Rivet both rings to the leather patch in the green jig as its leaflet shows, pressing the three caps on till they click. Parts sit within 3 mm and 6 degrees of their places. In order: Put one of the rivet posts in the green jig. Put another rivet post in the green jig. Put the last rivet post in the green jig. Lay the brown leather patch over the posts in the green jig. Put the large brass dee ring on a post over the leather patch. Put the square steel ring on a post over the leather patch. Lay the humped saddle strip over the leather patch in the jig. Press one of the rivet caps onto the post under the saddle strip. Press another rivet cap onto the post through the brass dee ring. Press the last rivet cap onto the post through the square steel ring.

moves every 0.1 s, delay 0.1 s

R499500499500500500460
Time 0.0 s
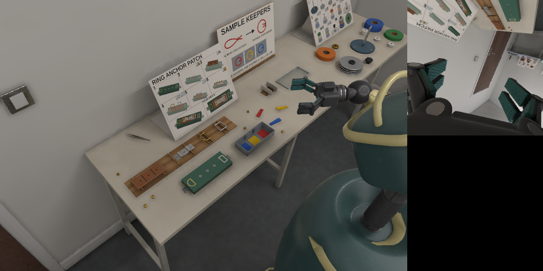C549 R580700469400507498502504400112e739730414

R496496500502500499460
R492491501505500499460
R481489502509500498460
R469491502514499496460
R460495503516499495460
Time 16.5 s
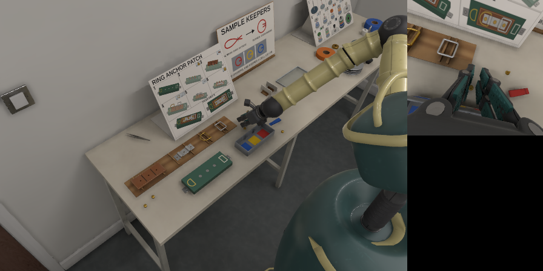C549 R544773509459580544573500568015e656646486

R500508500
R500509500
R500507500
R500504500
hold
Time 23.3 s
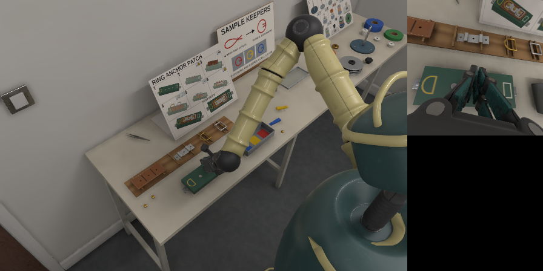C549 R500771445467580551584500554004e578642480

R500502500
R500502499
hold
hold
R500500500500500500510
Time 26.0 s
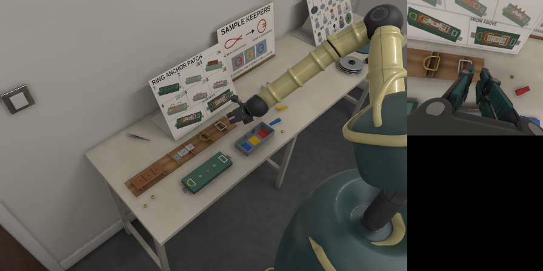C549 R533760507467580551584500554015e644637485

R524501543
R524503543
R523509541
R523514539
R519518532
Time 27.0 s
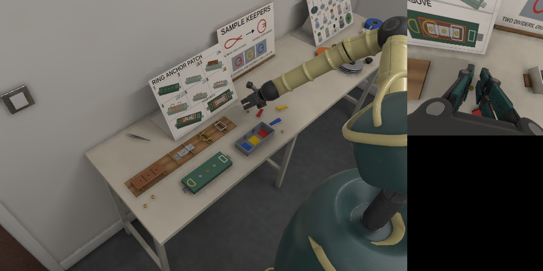C549 R550773538467580551584500554015e656647486

hold
hold
hold
hold
R499499499
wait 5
R500499499
hold
hold
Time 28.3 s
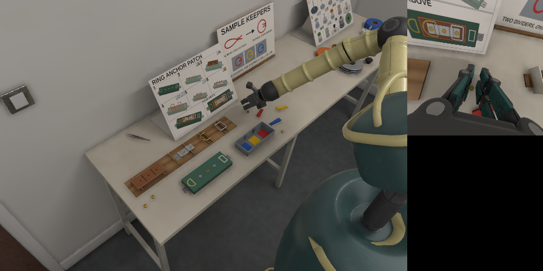C549 R550773537467580551584500554015e656647486

hold
R501504500
R501509500
R501510500
R500507500
R500503499
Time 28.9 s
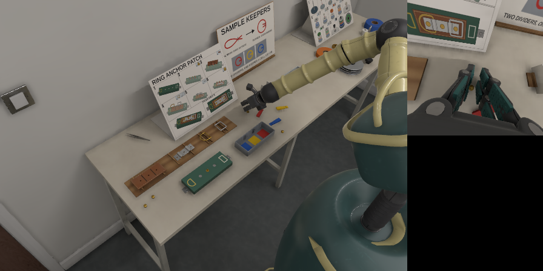C549 R550776538467580551584500554015e656650487

R500501499
hold
hold
R499499499500500500485
hold
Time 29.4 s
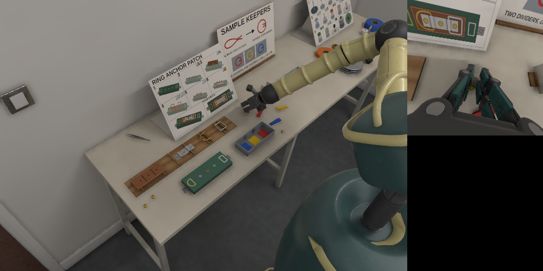C549 R550777538467580551584500554009e656651487

hold
hold
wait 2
R499491497
R497482493e498485495
R491474483e496478493
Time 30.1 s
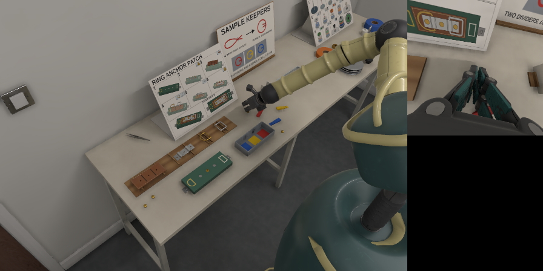C549 R550774537467580551584500554004e657648486

R485471473e495479493
R480474464
R477479458
R477486456
R476491456
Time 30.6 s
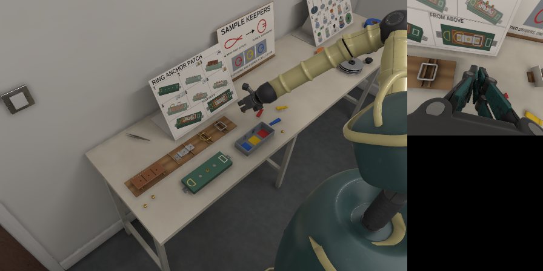C549 R541761519467579551584500554004e652639484

R475495455
R475497454
R475498454
R476500454
R476500453
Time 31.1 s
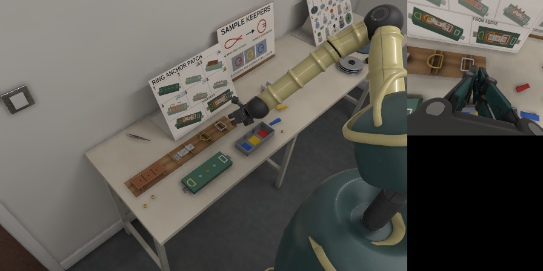C549 R528759493468580551584500554004e634636486

R476500454e456493499
R475500454
R475501454
R476505455
R477510458
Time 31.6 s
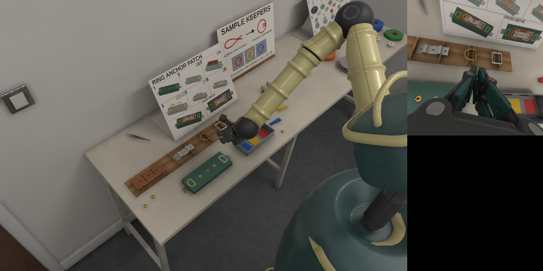C549 R515760467468580551584500554004e608634484

R481515464
R486518472
R492517483
R496514492
R499508498
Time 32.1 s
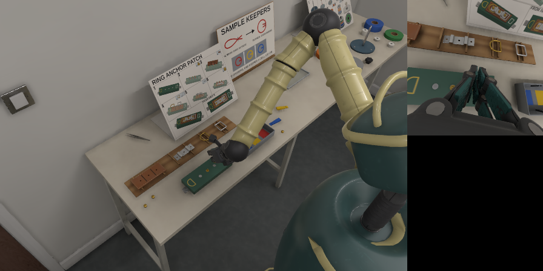C549 R507768452468580551584500554004e589640483

hold
R500500499
hold
hold
hold
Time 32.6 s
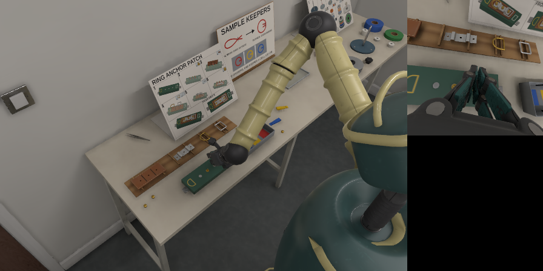C549 R507770452467580551584500554004e589641483

hold
hold
hold
hold
R500500501
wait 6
R501503499
R501506499
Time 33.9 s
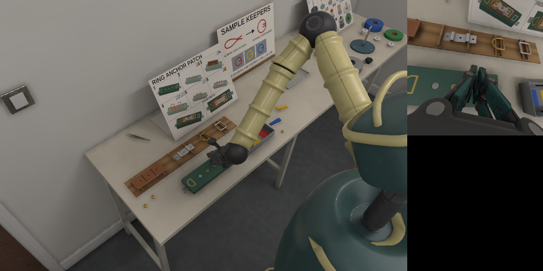C549 R507770452467580551584500554004e589641483

R500506500
R500503500
R500502500
R500502500
hold
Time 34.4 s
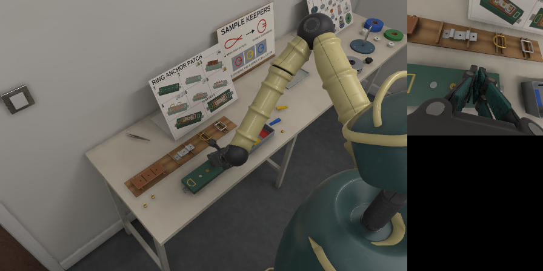C549 R507772452467580551584500554004e588643484

hold
R500501500500500500510
R500501500500500500509
hold
hold
hold
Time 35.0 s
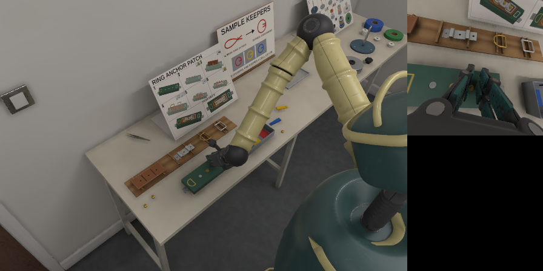C549 R507773452467580551584500554015e588643484

hold
R499496499
R500490499
R501482497
R503473493
R506475487497501498500
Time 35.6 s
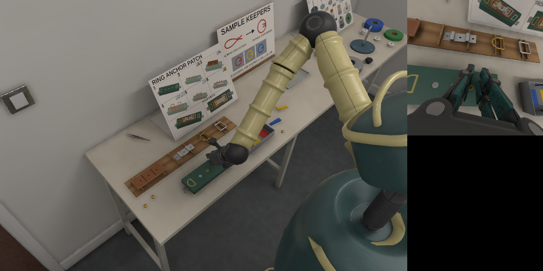C549 R507767451467580551584500554015e591637482

R508485482492502496500
R511496476488503494500
R514501471486503492500
R515503467485503492500
R516503465484503492500e505503502
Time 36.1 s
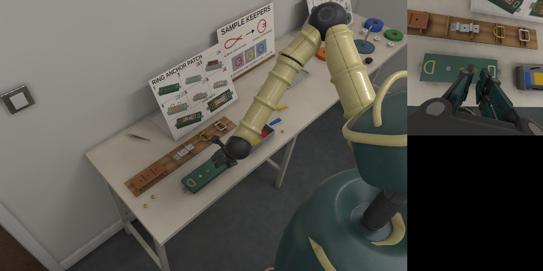C549 R514761439478591536586501550015e595632480

R516504465484503492500e505506504
R517505465484503492500e503507504
R516504465485503492500e502509505
R515503466486503492500e501511506
R514504470487503493500
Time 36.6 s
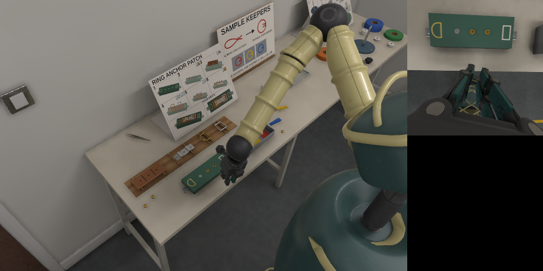C549 R523763420494599511589501545015e596635482

R512504475488502494500
R509503482491502496500
R506502487494501497500
R503501492496500498500
R501500497
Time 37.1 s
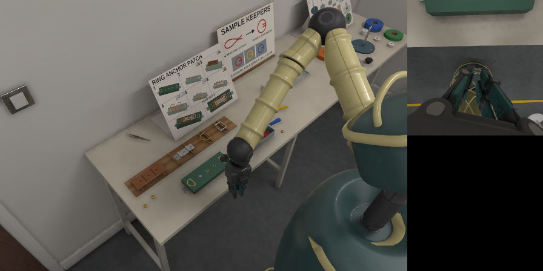C549 R529765409502600495591500542015e596639484

hold
hold
hold
hold
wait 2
R503508501500502500509e499507502
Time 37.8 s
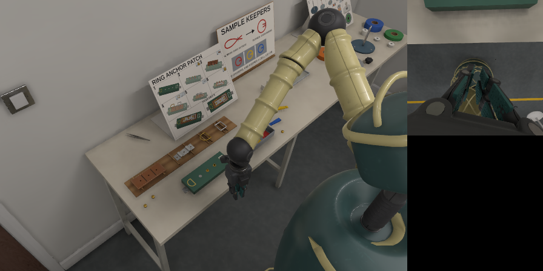C549 R529765409503600493591500542015e596639484

R508518502501503500500e498512505
R513530504501504500500e498519508
R518540506500505500500e498526509
R520545507500505500500e500531511
R522547507501506500500e501536512
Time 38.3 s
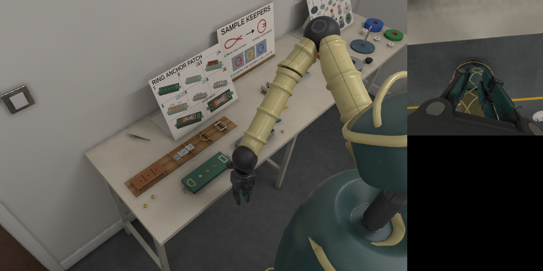C549 R536783412503600494594500534024e595651489

R523547506501506501500e504539512
R524546506501506501500e509541512
R525546506501505500500
R525546506501505500500
R526545506501508500500
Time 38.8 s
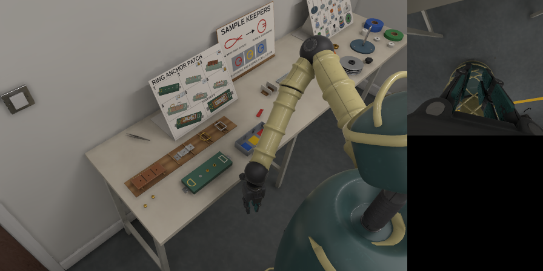C549 R549809415501600495597500524024e599674495

R528544506502510500500
R530544506502511500500
R529544506502512500500
R529543506502512500500
R530543505502511500500
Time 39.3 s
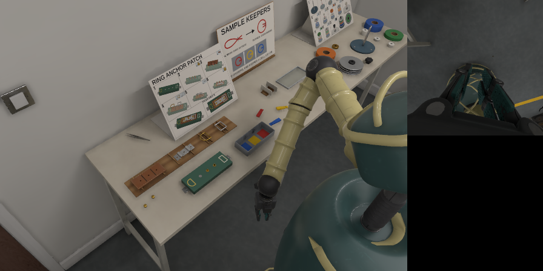C549 R565834419501600497600499503024e613698498

R530543505502511500500
R529544505502511500500
R529544504502510500500
R528544504502510500500
R527544505502510500500
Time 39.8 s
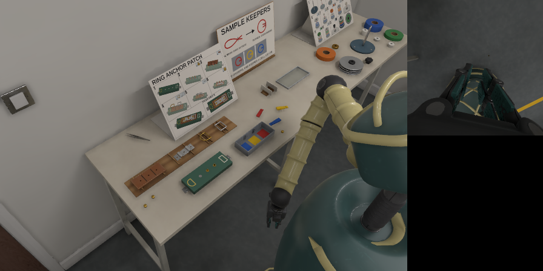C549 R581859422501600500598499482024e629719496

R526545504502510501500
R525546503502511501500e518533489
R523545503502511500500
R520542503502511500500
R518539502501511500500e527532484
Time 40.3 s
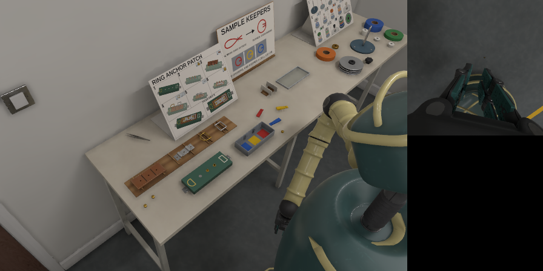C549 R594884424502600503592500462024e638737490

R516537501501512500500e537534480
R515535501501513500500e539533477
R514533501501512500500e537531475
R513533501501512500500e534530474
R512533500501512500500e531529473
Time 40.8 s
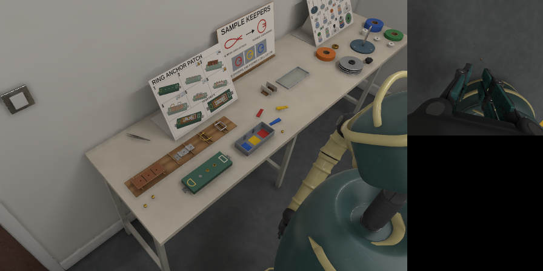C549 R601904425504600504581499441024e656755477

R512533500501512500500e529529471
R511534501501512500500e527529469
R510536500501513500500e524531466
R510537500501513500500e521531464
R509540499501513500500e518532462
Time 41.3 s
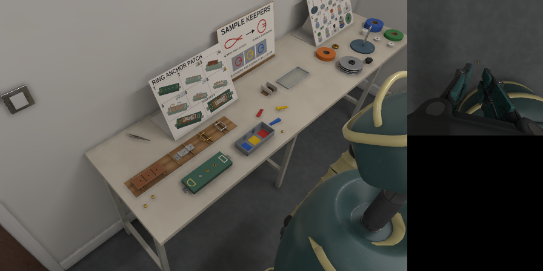C549 R608924425507600503564498423024e669772460

R509543499502514500500e515534458
R510546499502516500500e511536455
R510549498502517500500e506537452
R509550498502517500500e499537451
R509550498502517500500e492535451
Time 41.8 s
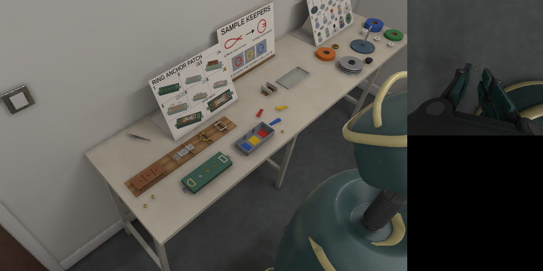C549 R614951424509600502538499408024e673792436

R509545498501516500500e487531457
R507539497501514500500e484526465
R504529499502510500500e484519475
R502519499502507500500e488513483
R501510500501504500500e493507491
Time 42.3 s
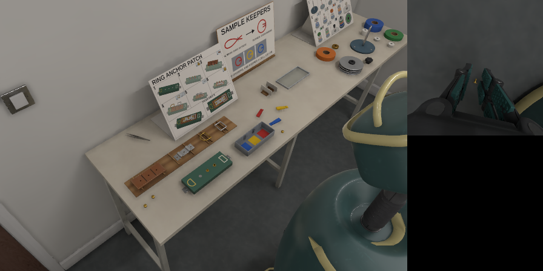C549 R618970424510599502516500401024e665805419

hold
hold
hold
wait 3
R498505497
R496511494500499500500
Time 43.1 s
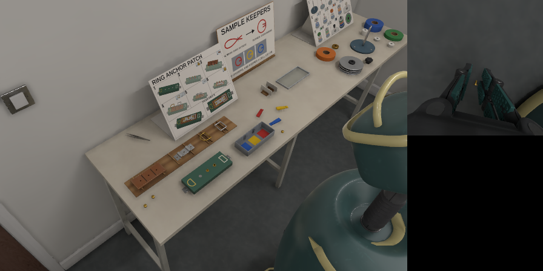C549 R618971423510599502514500401024e664806417

R495515492
R496516494
R497514497
R498509499
R500504500
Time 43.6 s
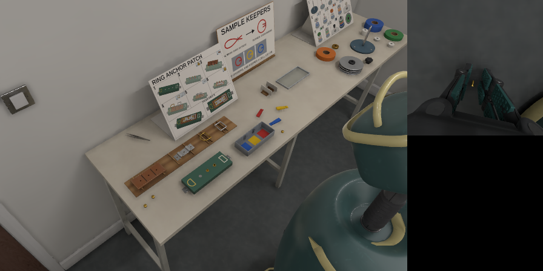C549 R616980420510599502515500401024e655811413

hold
R500500500
hold
R500500500500499500484
hold
R500499500500500500500
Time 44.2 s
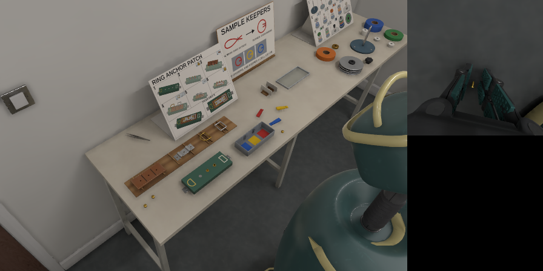C549 R616980420510599502516500401024e654811413

hold
R500500500
hold
R500500500
hold
